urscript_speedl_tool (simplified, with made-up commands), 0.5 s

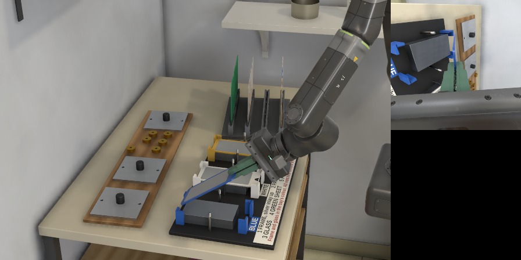R 74 796 1293, -78 59 22, -57 -81 15, 2. Base. Camera 948, -1 47 88, 100 2 0

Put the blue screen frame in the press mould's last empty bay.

speedl(in_tool([-0.003, -0.001, 0.001, 0.00, 0.00, 0.00]), a=5)
rq_move(255)
set_base([0.000, 0.000, 0.000])
